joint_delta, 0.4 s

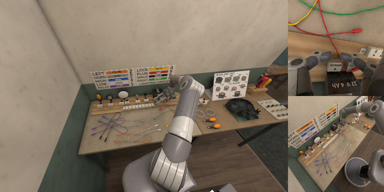R joints 53 70 28 60 -38 73 -137, 611 -393 48, 1 22 -98, 9 97 22, 19, tips 0 -22 158, 30 124 158, 0 20 160, -30 125 157. Torso joints 869. Base. Camera 15 123 891, 64 -29 -71, -41 -91 0

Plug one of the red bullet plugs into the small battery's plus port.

R499506500499498487496498t500501500i500502499m500499500r500500500 B500500500
